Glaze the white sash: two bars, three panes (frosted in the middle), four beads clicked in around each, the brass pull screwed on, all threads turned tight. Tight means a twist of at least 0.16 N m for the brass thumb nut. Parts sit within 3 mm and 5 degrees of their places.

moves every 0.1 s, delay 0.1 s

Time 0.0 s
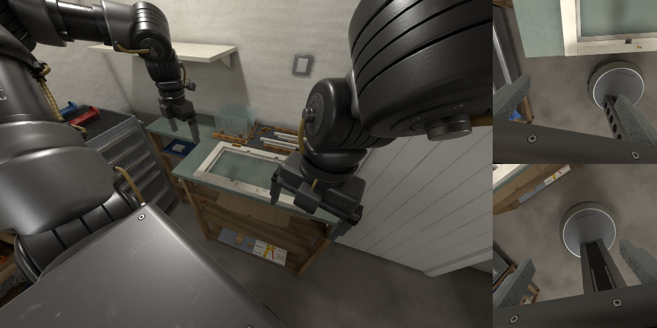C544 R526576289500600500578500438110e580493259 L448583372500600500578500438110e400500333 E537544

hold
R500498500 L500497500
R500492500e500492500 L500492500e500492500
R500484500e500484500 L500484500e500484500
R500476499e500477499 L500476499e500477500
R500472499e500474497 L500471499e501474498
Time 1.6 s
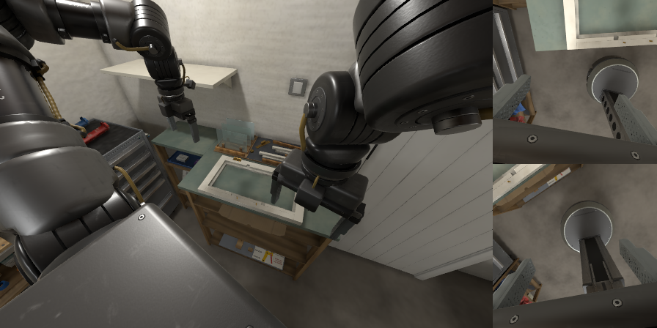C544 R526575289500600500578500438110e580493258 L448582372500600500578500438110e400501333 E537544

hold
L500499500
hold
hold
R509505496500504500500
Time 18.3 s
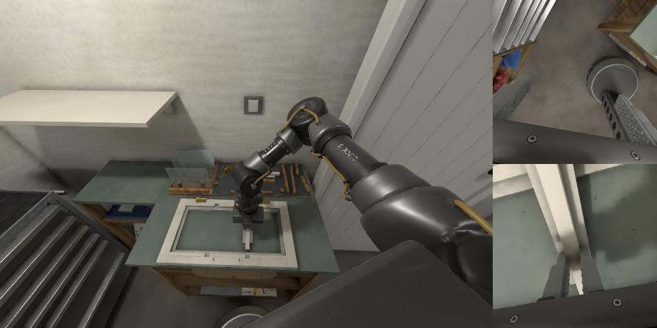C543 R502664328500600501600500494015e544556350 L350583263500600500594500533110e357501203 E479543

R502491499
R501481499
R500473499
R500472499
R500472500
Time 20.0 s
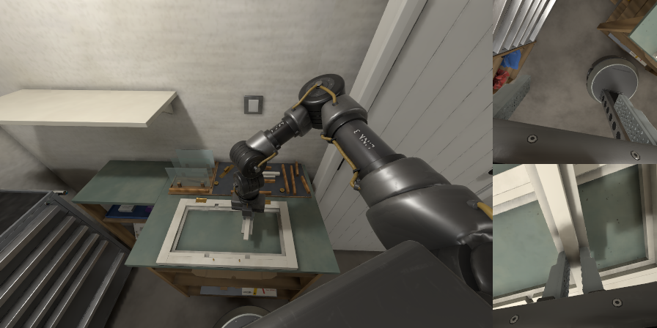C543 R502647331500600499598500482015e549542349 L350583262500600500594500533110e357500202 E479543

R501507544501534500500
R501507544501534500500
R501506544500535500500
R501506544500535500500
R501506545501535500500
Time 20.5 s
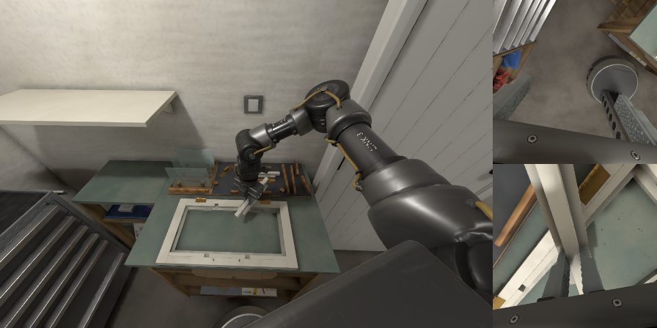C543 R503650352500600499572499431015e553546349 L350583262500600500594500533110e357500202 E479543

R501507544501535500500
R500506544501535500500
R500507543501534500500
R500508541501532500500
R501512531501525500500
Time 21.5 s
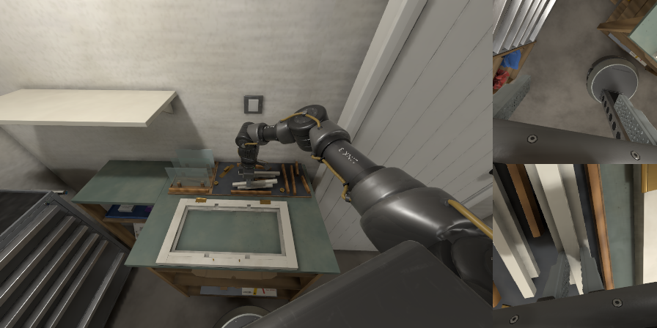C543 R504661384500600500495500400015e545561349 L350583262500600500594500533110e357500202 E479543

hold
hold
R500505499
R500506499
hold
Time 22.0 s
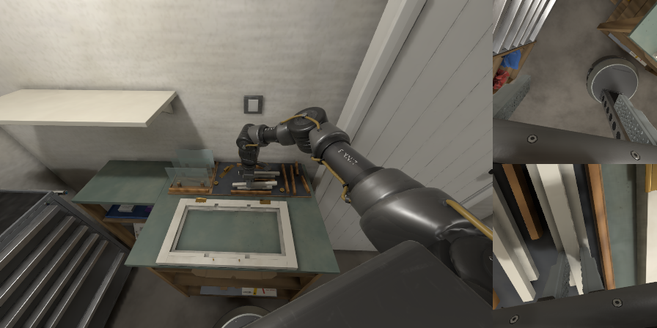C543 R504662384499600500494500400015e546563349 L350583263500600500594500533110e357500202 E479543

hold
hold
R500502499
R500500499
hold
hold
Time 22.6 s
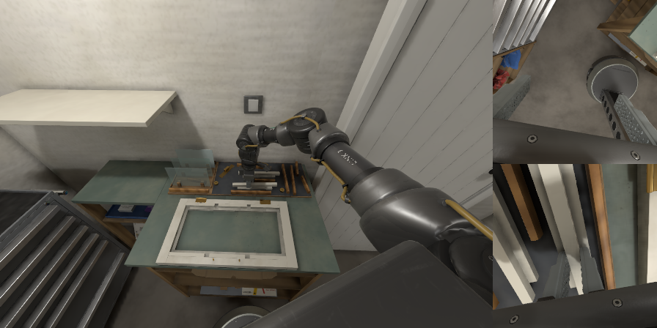C543 R504663384499600500494500400015e546563349 L350583262500600500594500533110e357500202 E479543

hold
R500501499500500500515
hold
hold
hold
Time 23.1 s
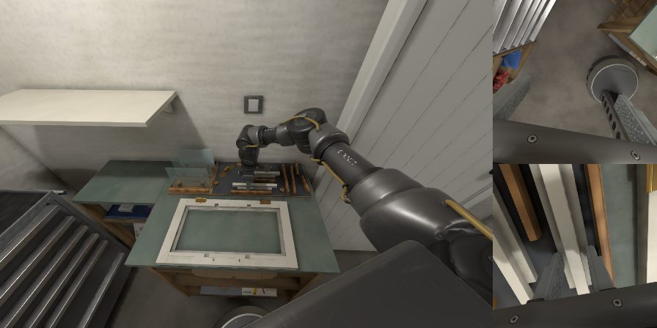C543 R504663384499600500494500400030e546563349 L350583262500600500594500533110e357500202 E479543

R499497500
R497486500
R492473500
R479461501
R466457501
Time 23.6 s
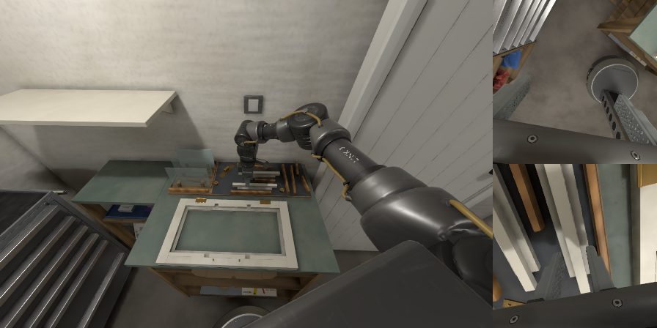C543 R502656384499600500494500400030e545559349 L350583262500600500594500533110e357500202 E479543

R464461500
R473473500
R486486500
R495495501
hold
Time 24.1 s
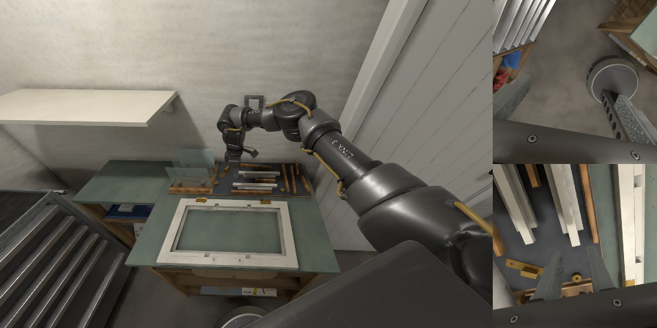C543 R490642384500600500494500400030e535551347 L350583263500600500594500533110e358500202 E479543

hold
hold
R509507499
R521515499
R536525499
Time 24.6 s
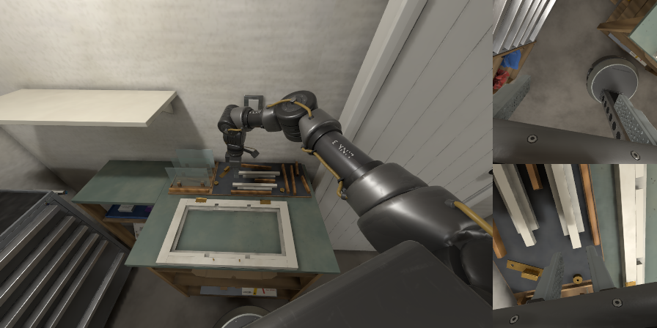C543 R493645384500600500494500400030e538552348 L351583263500600500594500533110e358500202 E479543

R544530499500500500500
R546533499
R539532499
R524528499
R510523499
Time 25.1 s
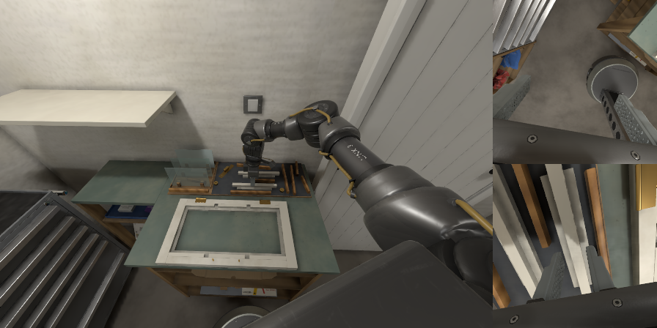C543 R512660383500600500494500400030e553560350 L350583262500600500594500533110e357500202 E479543

R501513500
hold
hold
hold
hold
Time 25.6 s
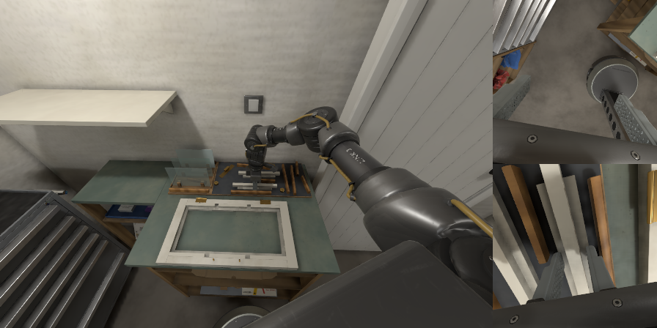C543 R512663383500600500495500400030e553562350 L350583262500600500594500533110e357500202 E479543

R500500500500500500470
hold
hold
hold
hold
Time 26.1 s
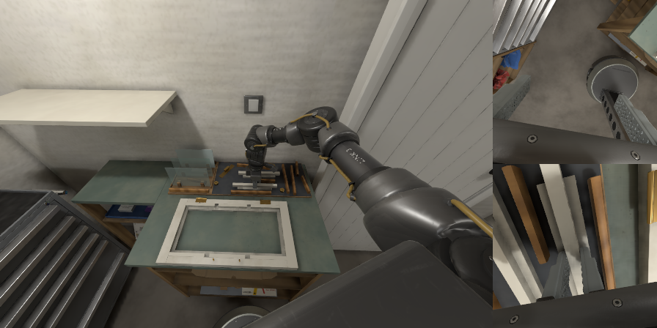C543 R512663383500600500495500400015e553562350 L350583262500600500594500533110e357500202 E479543

hold
R500498500
R499487498500499500500
R499476494500496500500
R497472482500486500500
R495477469500475500500e511474501
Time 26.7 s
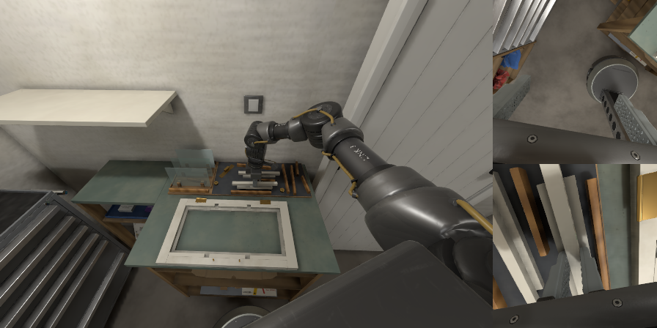C543 R512658382500600500498500400015e555559350 L350583262500600500594500533110e357500202 E479543

R494485459500468500500e509478500
R494490455499465500500e503482499
R493493454499464500500
R493494455500464500500
R493494455500464500500
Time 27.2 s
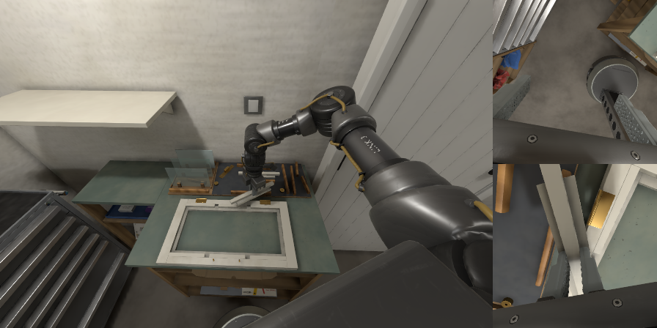C543 R508652361500600500552500415015e558549350 L350583262500600500594500533110e357501202 E479543

R493493456499465500500
R493493455499465499500
R493493455500465500500
R493493456500465500500
R493494458499467500500
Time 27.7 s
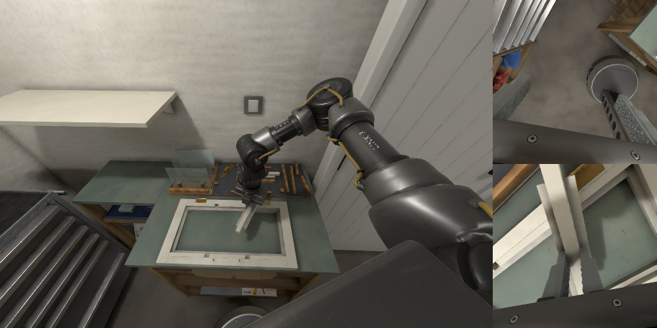C543 R504649340500600501592500460015e554544349 L350583262500600500594500533110e357501202 E479543

R495495466499473499500
R497497476500481500500
R498498487500490500500
hold
hold
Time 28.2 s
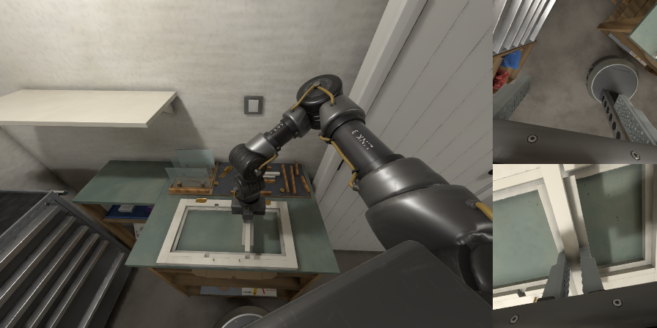C543 R502647327500600500600500494015e547542349 L350583262500600500594500533110e357501202 E479543

hold
R500520500500500500500e496514501
R500539500e494530502
R501542500498499500500e494534501
R500529501497499500500
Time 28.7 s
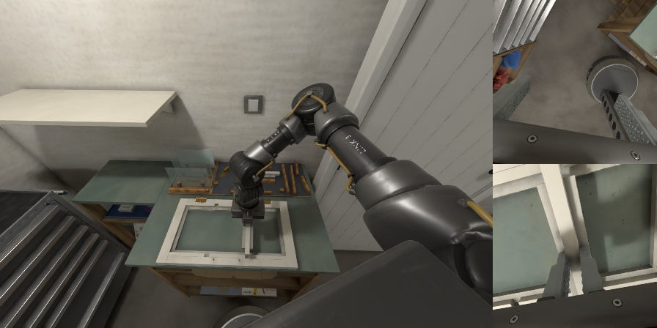C543 R502656327500600500600500494015e545547349 L350583262500600500594500533110e357500202 E479543

R501516500
R501507499
R501502499
R501501499
R502500500
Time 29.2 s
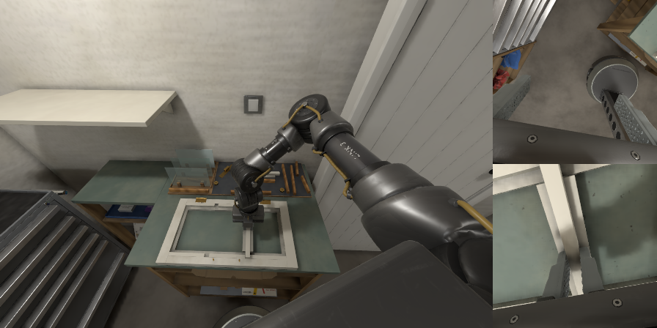C543 R502662327500600498600500495015e545554349 L350583263500600500594500533110e357500202 E479543

R502500500499501500500
R502501502
R501502503500500500500
R501502502502499500500
R500502501
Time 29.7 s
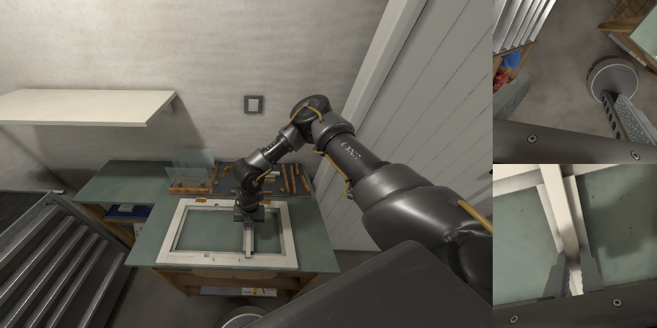C543 R502662327500600498600500495015e546554349 L350583262500600500594500533110e357500202 E479543

R499501501502501500500
R498501501
R498501501502502500500
R497501501
R498502500
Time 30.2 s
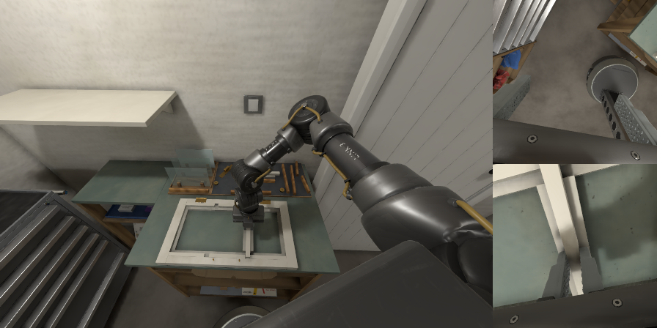C543 R502663328501600499600499494015e545555349 L350583262500600500594500533110e357500202 E479543

R499504500
R501505499
R501507499500500500500
R501506500
R500504500
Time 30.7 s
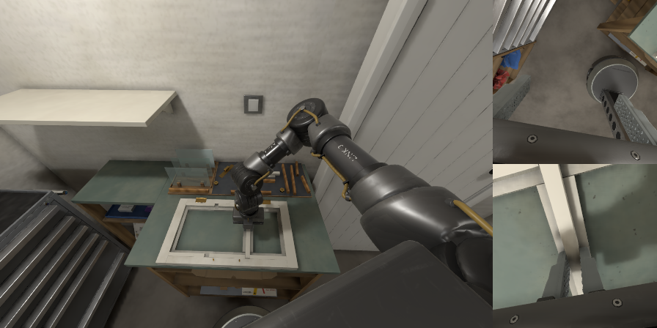C543 R502665327501600500600499494015e544556349 L350583262500600500594500533110e357500202 E479543

R500502500
hold
hold
R500501500500499500515
hold
hold
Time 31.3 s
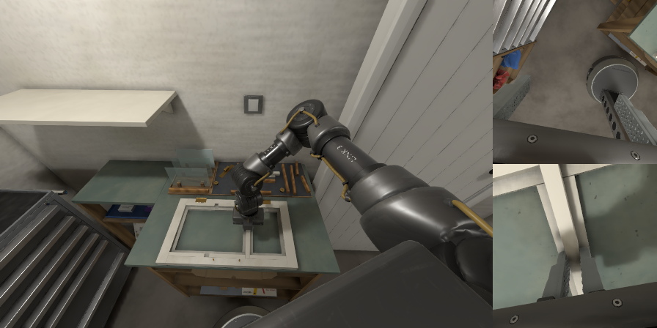C543 R502666327500600501600500494021e544557349 L350583262500600500594500533110e357500202 E479543

hold
R501499500
R502491501500501500500
R504483503500502500500
R511480508500505500500
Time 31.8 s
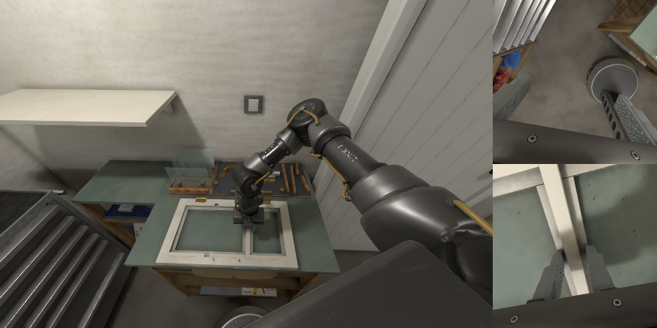C543 R502664328500600501600500494030e544556349 L350583262500600500594500533110e357500202 E479543

R519482512499507500500
R520487513499507500500
R517492511500506500500
R509497507
hold
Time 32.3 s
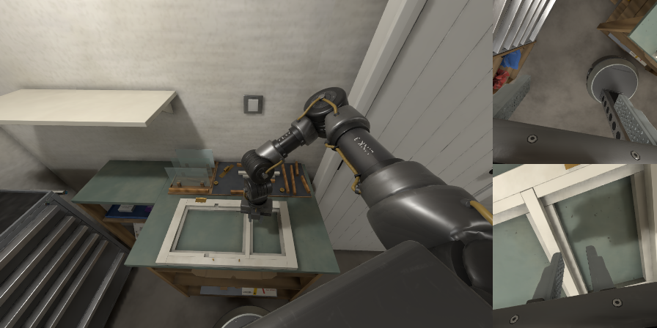C543 R510657333500600500599500484030e554550350 L350582262500600500594500533110e357500202 E479543

hold
hold
hold
R501500500 B500500503
B500500513
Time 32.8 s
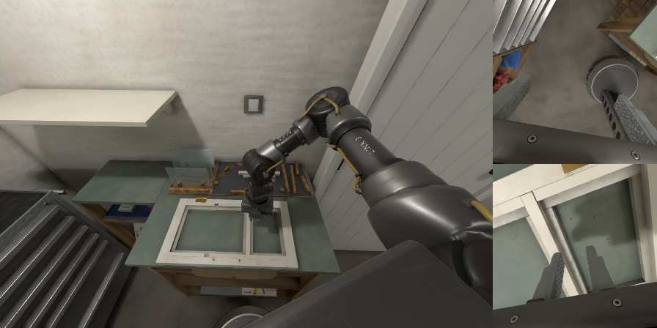C543 R510657333500600500599500484030e555550350 L350583262500600500594500533110e357500202 E479543

B500500529
L499500498 B500500545
L498501497 B500500558
R498499498 L498501497 B500500566
L499500498 B500500573
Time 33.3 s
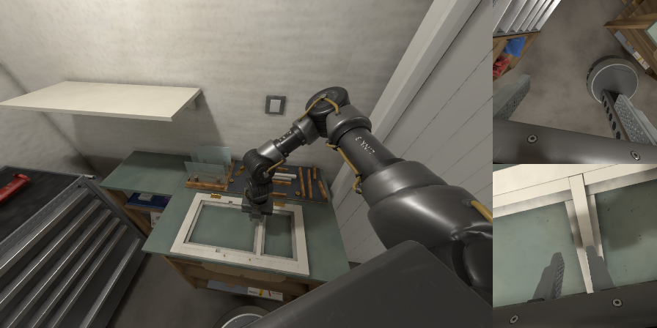C543 R510657333500600500599500484030e559550348 L350583262500600500594500533110e357500205 E479543

R499500500 B500500577
R500500500 L501499499 B501500576
B501500572
B501500565
B500500555
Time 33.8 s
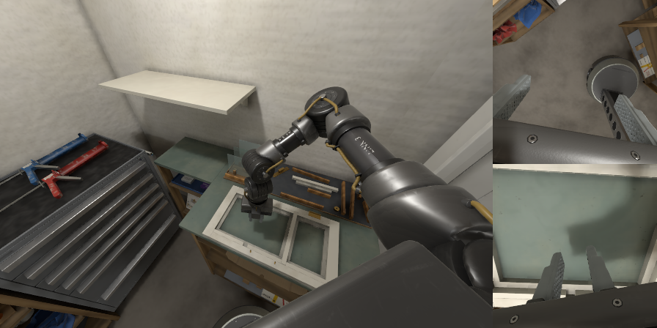C543 R510657333501600500599500484030e558550349 L350583262500600500594500533110e357500205 E479543

B500500543
R502500500 L502499501 B500500530
L502499502 B501500515
R503500501 L502500503
L501500503
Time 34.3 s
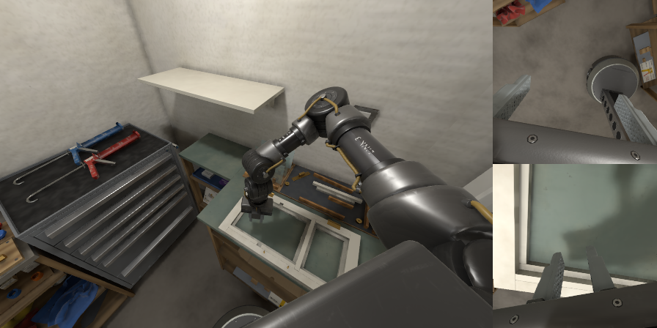C543 R510657333501600500599499484030e555550350 L350583262500600500594500533110e358500202 E479543

hold
hold
hold
R510498505500506500500
R521496512500514500500
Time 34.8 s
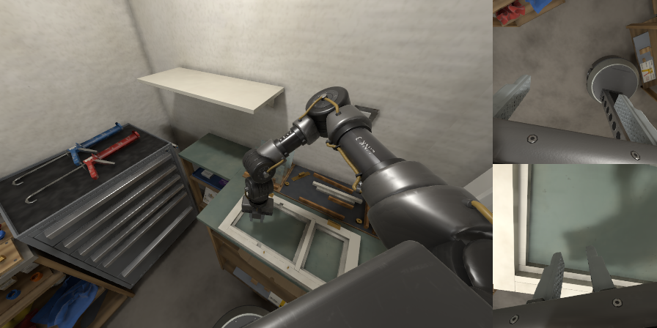C543 R512657334501600500598500481030e557549350 L350583263500600500594500533110e358500202 E479543

R535494519500523500500e546499499
R544493523500528500500e558503496
R549492525500531500500
R550492526500532500500
R549492526500532500500
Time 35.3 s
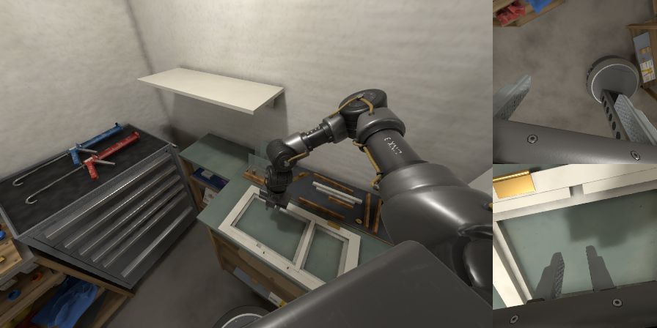C543 R530654343500600500582500443030e577550348 L350583262500600500594500533110e357501202 E479543

R548492527500532500500
R548491527500532500500e548503481
R549491527500532500500e544503480
R550492526500532500500e541502479
R550491527501532499500
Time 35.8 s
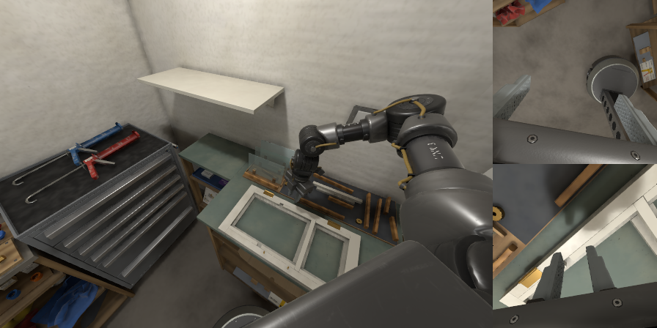C543 R555649355500600499540499408030e602550339 L350583262500600500594500533110e357500202 E479543

R548492526501532499500
R547491526500531500500
R547492526500531500500
R548491527500531500500
R548492526500531499500
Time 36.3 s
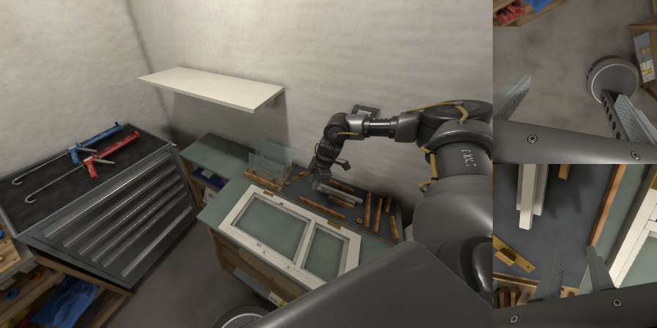C543 R579644368500600500486499401030e616549329 L350582262500600500594500533110e358500202 E479543

R546493524500530499500
R538494520501525499500e503497497
R527495515501518500500
R514497508501509500500
hold
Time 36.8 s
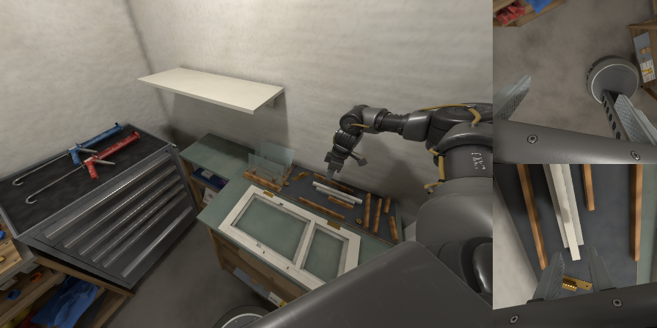C543 R598642377499600500447500415030e620549326 L350583262500600500594500533110e357500202 E479543

hold
hold
hold
R509511495
R518523490
R530537483
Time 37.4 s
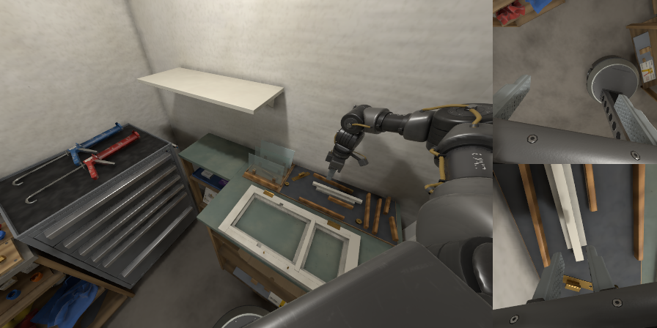C543 R599643377500600500446500416030e621550325 L350583262500600500594500533110e357500202 E479543

R532543482500501500500
R525541485
R511532493
R502517499
R499506500
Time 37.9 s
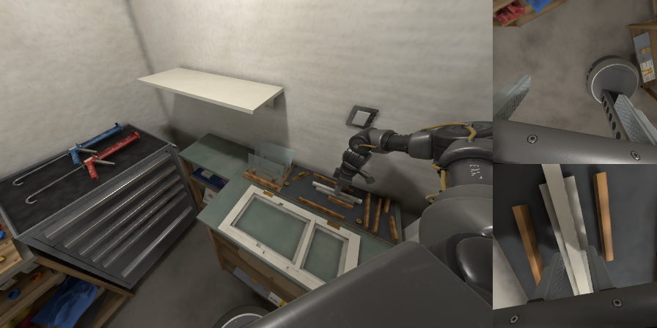C543 R610663370500600500446500416030e624559322 L350583262500600500594500533110e357500202 E479543

hold
hold
hold
R500500500500500500470
hold
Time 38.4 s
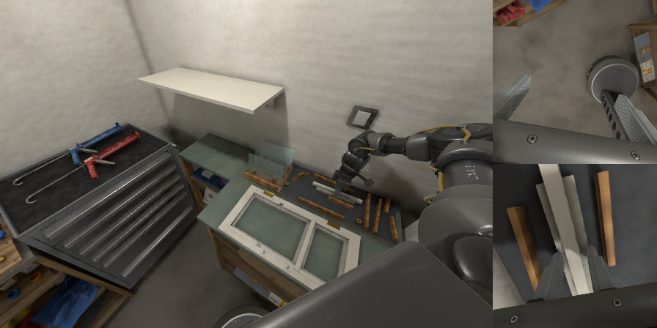C543 R611663370500600500446500416030e625559322 L350583262500600500594500533110e357500202 E479543

hold
hold
hold
hold
R499493500500499500500
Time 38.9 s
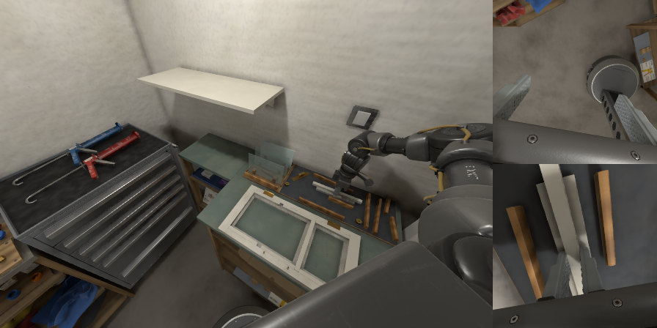C543 R611663370500600500446500416015e625559322 L350583262500600500594500533110e357500202 E479543

R497481499500498500500
R487473494500493500500
R472475486500485500500
R458482479500478500500
R452489476499475500500
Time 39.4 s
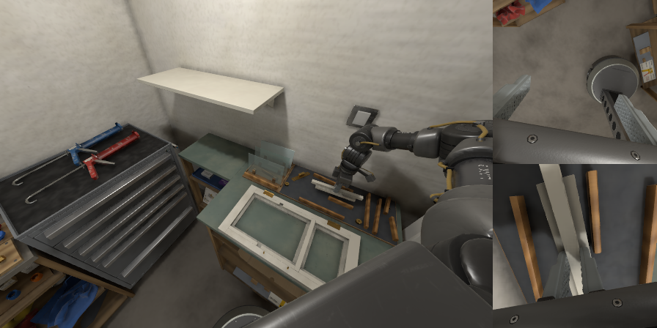C543 R605655368500600500454500411015e627555319 L350583262500600500594500533110e357500202 E479543

R450494476499473500500e490492510
R450495477499473500500
R449495476500473500500
R449495475500473500500
R449495475500473501500
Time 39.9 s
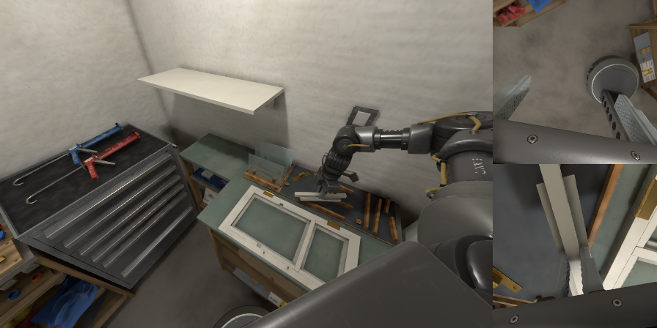C543 R581652357501600500498500400015e622553324 L350583262500600500594500533110e357501202 E479543

R449495475499473501500e470495522
R450495475499474500500e465495524
R450495476499473500500e460493525
R449494476500473500500
R450495476500473500500
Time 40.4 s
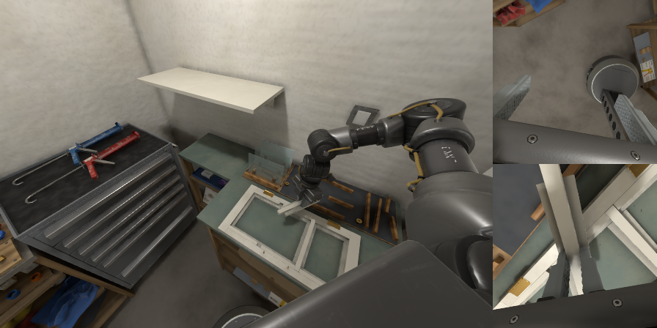C543 R555649345501600500543500410015e607550336 L350583262500600500594500533110e357500202 E479543

R451495475500474500500
R452495476499474501500
R457495479499477501500
R467496484500483500500
R480498490500489500500
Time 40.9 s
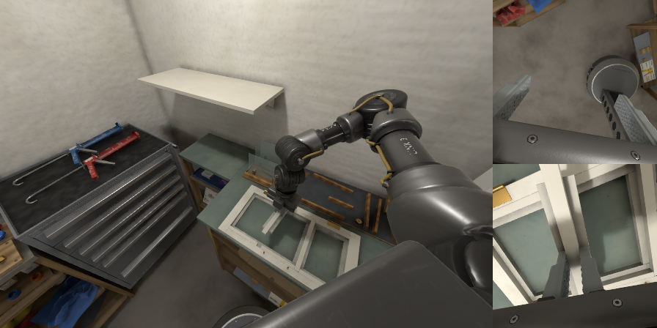C543 R531647334500600500578500437015e583549346 L350583262500600500594500533110e357500202 E479543

R491499496
hold
hold
R501500500
R500503500e498500500
